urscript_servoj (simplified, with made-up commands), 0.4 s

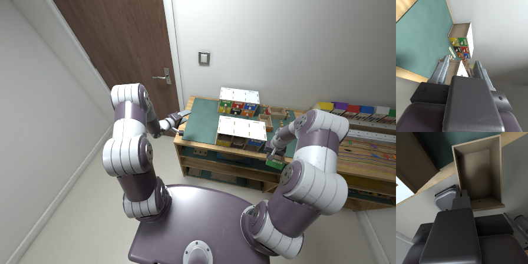R joints 18 33 36 84 -14 24 10, 451 -335 98, 3 -11 -99, -27 -96 10, 2. L joints 20 25 37 106 -52 -65 84, 540 194 243, 83 -46 -31, 14 -37 92, 60. Torso joints 793. Base. Camera 15 15 829, 58 12 -81, 20 -98 0
right: servoj([0.3083, 0.5675, 0.6257, 1.4726, -0.2382, 0.4195, 0.1749])
right: rq_move(249)
left: servoj([0.3543, 0.4419, 0.6491, 1.8564, -0.9161, -1.1345, 1.4676])
left: rq_move(93)
set_torso([0.793])
set_base([0.000, 0.000, 0.0000])

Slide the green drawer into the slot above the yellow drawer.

right: servoj([0.0708, 0.3619, 0.7929, 1.6445, -0.4432, 0.3529, 0.5933])
right: rq_move(255)
set_base([0.000, 0.000, -0.0001])
